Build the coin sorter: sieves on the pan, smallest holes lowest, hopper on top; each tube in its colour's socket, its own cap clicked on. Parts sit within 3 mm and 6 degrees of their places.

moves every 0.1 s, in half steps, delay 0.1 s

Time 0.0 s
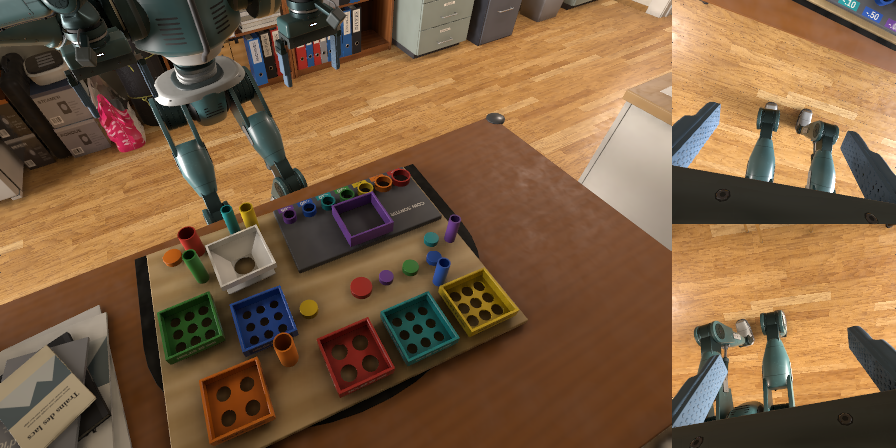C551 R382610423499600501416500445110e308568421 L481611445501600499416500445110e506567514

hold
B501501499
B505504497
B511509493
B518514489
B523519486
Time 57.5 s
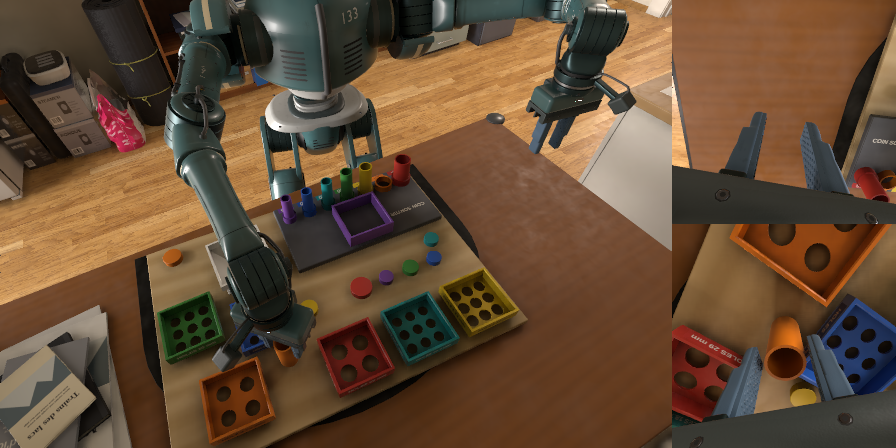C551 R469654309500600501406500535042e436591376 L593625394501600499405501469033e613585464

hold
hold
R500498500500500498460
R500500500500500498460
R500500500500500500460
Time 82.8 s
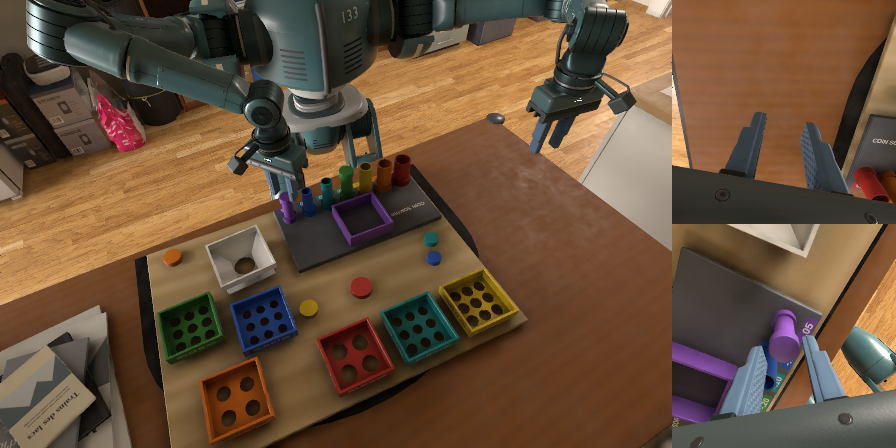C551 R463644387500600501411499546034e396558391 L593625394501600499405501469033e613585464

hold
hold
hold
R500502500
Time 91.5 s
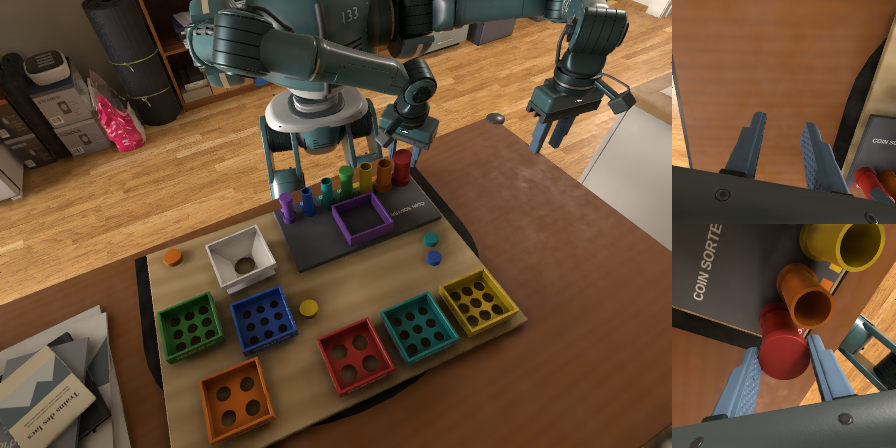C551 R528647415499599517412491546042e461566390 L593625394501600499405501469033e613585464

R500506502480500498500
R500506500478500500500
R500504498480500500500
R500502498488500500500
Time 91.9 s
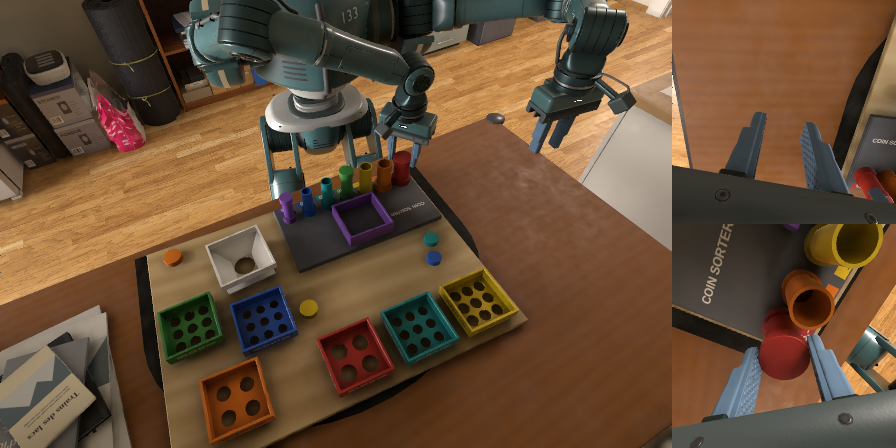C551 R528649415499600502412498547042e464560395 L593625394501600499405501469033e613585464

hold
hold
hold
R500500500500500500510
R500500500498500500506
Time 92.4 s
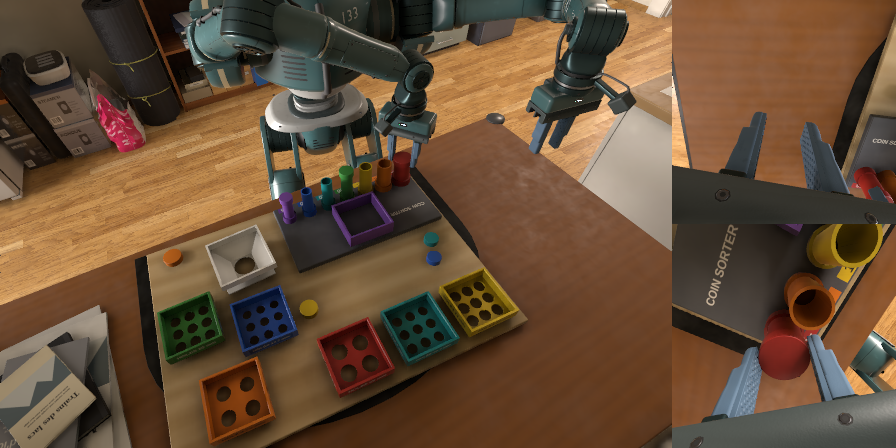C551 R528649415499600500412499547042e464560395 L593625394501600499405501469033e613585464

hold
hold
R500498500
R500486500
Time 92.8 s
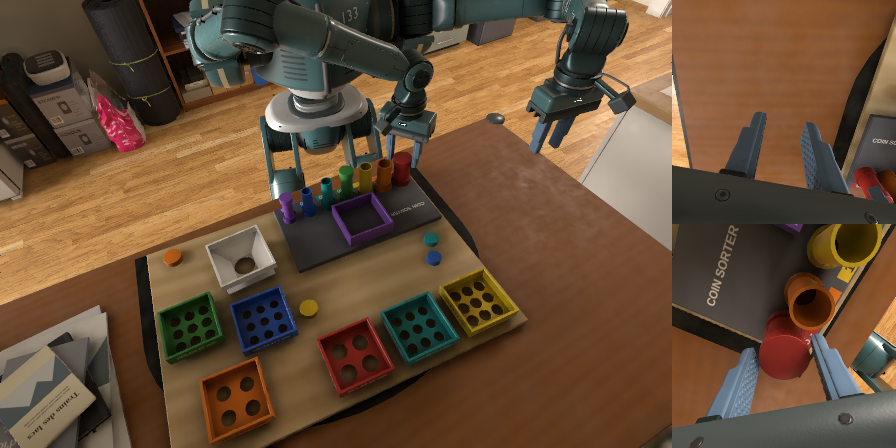C551 R528649415499600499412499547048e464559396 L593625394501600499405501469033e613585464

R500474502
R500478502
R500492500
hold
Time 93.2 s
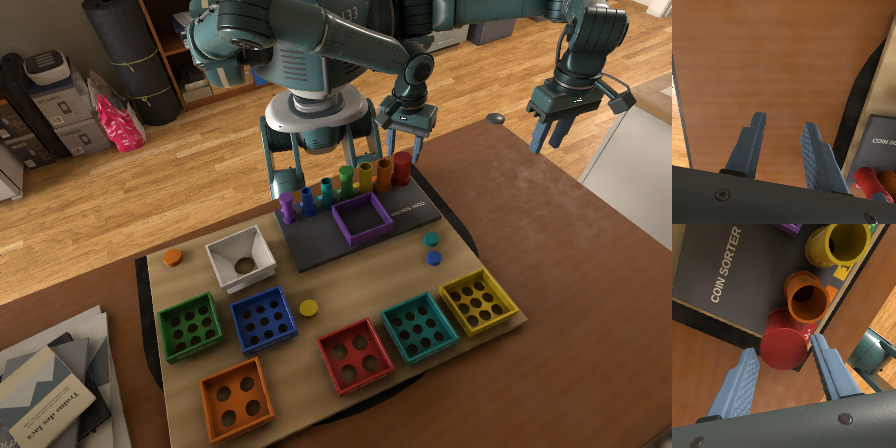C551 R528645415499600499412500547048e463558396 L593625394501600499405501469033e613585464

hold
R500500500502500500479
hold
R500500500500500500500
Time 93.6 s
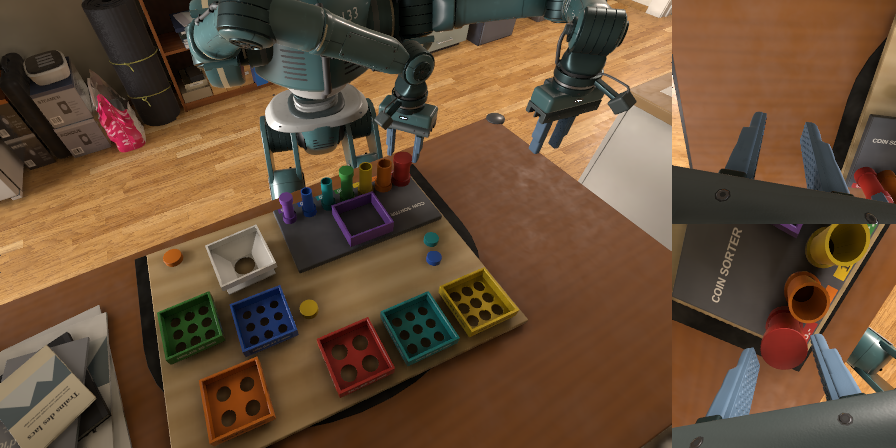C551 R528645415499600500412499547041e463558396 L593625394501600499405501469033e613585464

hold
hold
hold
hold
R502508500
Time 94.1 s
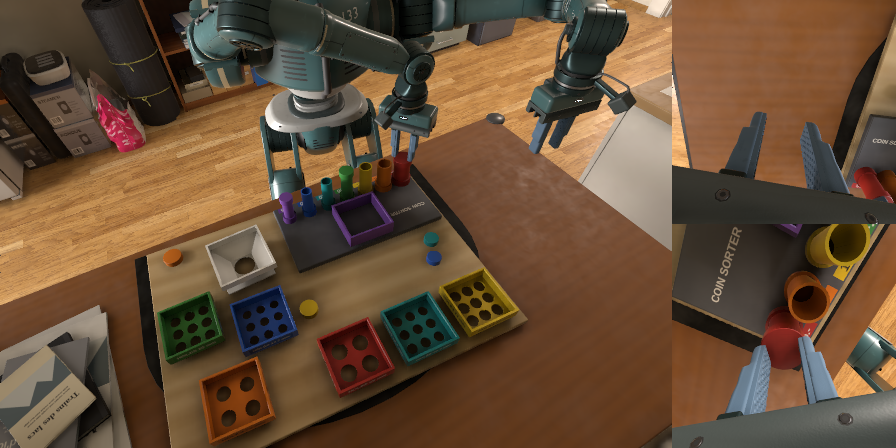C551 R528645415499600500412499547027e463558396 L593625394501600499405501469033e613585464

R502516500
R500524500
R500534500
R500538500
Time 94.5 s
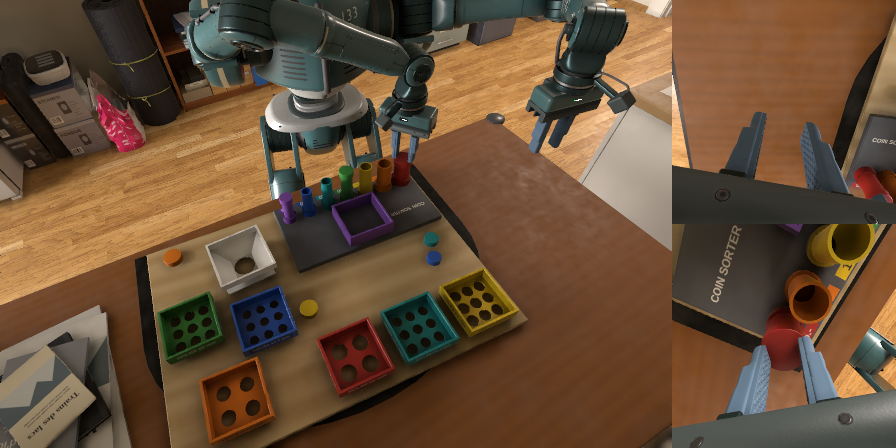C551 R528646415500600500412500547027e464559396 L592625394501600499405501469033e613585464

R500540498
hold
R498536500
R498518500e504500503
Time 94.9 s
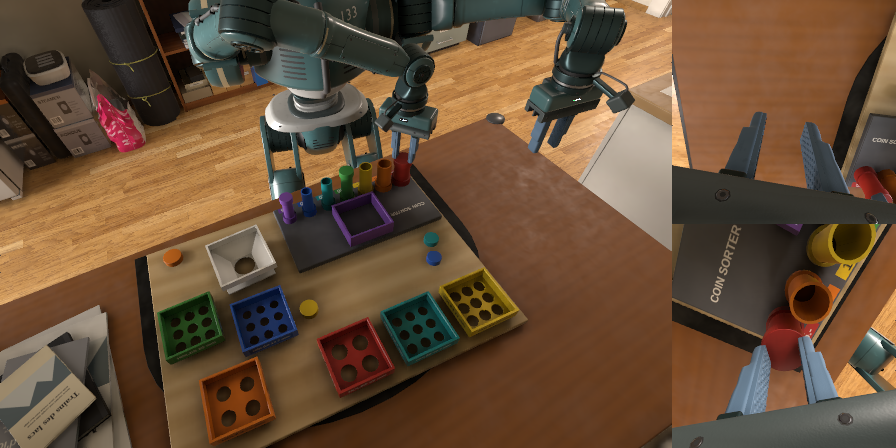C551 R528646415499600500412499547027e464559395 L592625394501600499405501469033e613585464

R498502500e499492504
R500498500
R500498500
hold
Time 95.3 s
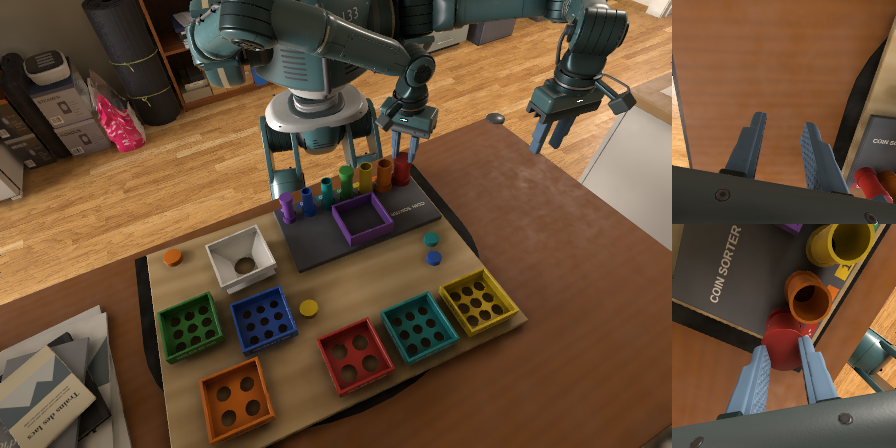C551 R528646415499600500412499547027e464558396 L593625394501600499405501469033e613585464

hold
R502482486500500500512
R508470469
R517482440
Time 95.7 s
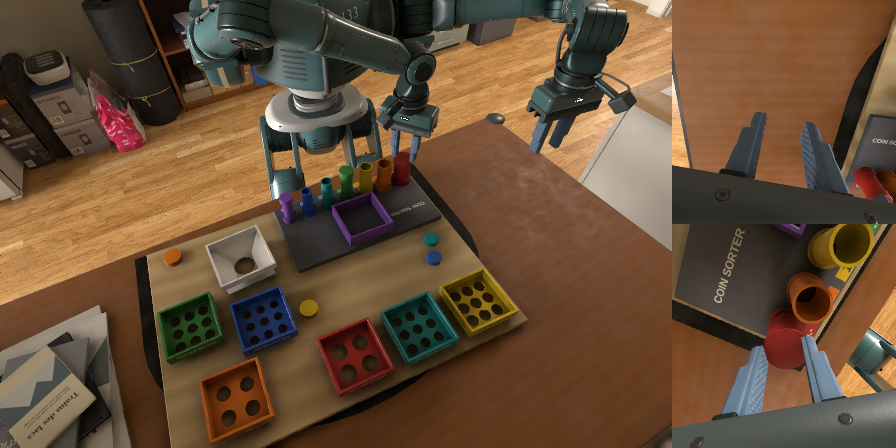C551 R529643412499600500412499547039e463557395 L593625394501600499405501469033e613585464

R523506419
R524526409
R525536407
R524542409
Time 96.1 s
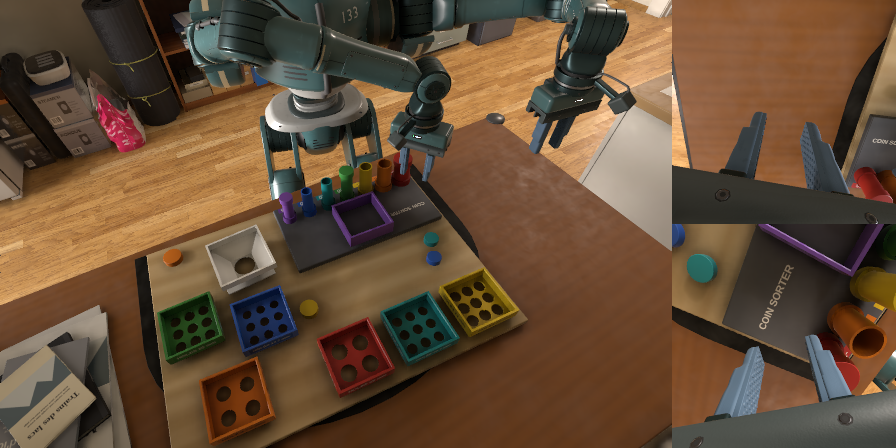C551 R534646394499600501412499547039e464566391 L593625394501600499405501469033e613585464

R524544411
R524548411
R525552419
R519550440500500498500e522566500
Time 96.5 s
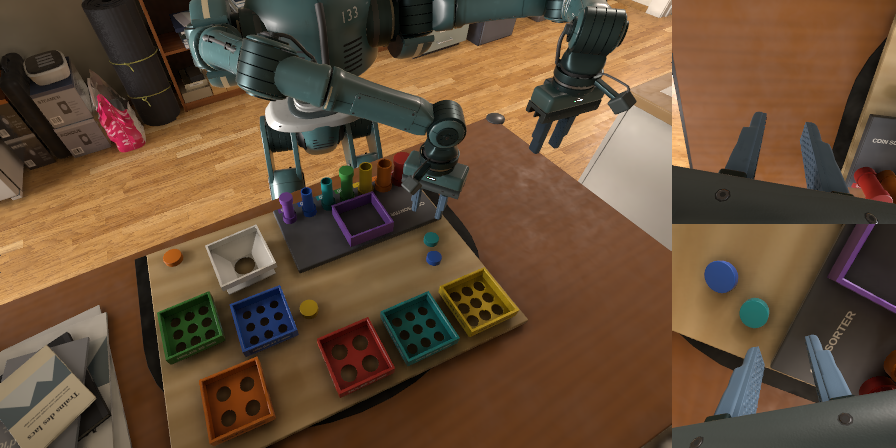C551 R538655378499600501412498547039e467576390 L593625394501600499405501469033e613585464

R511544463e514556499
R503526482e506528499
R503510494498500500500
hold
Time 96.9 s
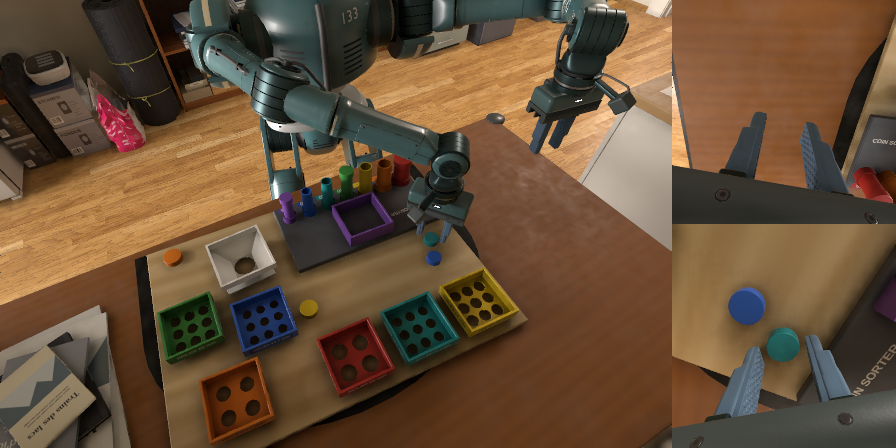C551 R540662371499600502411499547039e470587390 L593625394501600499405501469033e613585464

hold
R500508500
R500516500
R500518500
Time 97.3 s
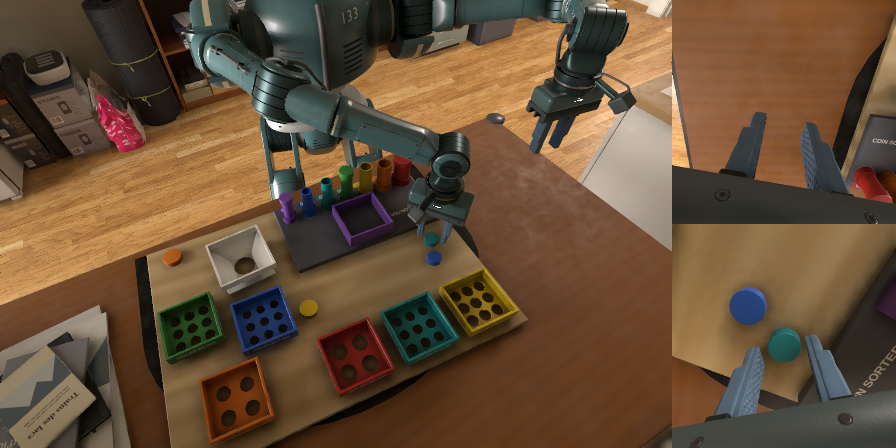C551 R540664371499600501412499547039e471588390 L593625394501600499405501469033e613585464

R500514500e500514498
R500514500e499522496
R500514500e496518497
Re496514497
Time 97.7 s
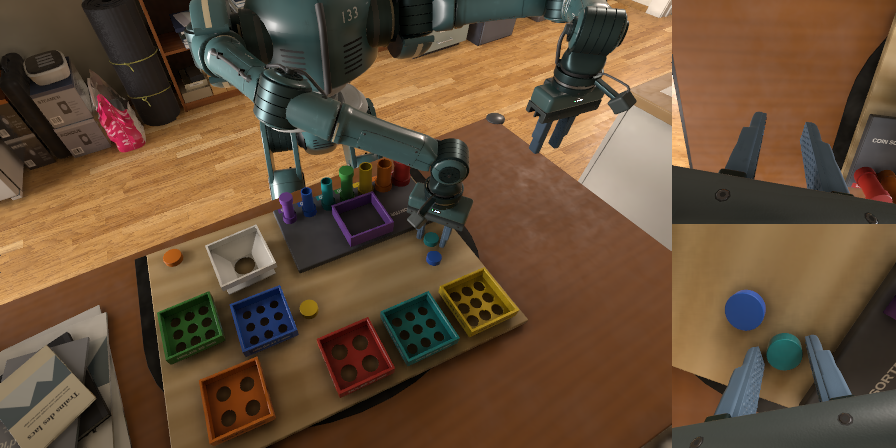C551 R540667371499600501412499547039e471591390 L593625394501600499405501469033e613585464

hold
hold
hold
R500502500500500500461
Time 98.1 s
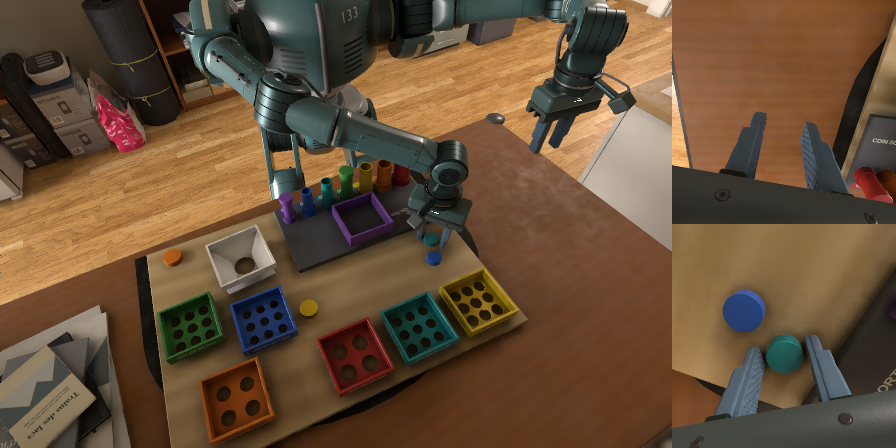C551 R540667371499600501412499547039e471592390 L593625394501600499405501469033e613585464

hold
R500500500
hold
R500496500
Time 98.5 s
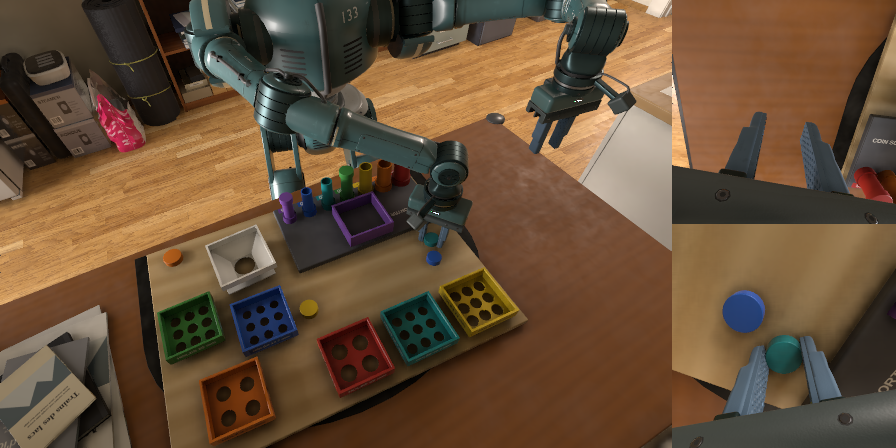C551 R540667371499600501412499547030e471592390 L593625394501600499405501469033e613585464

R496474501
R487448506502500498500
R463430514504500499500
R439428526507500497500
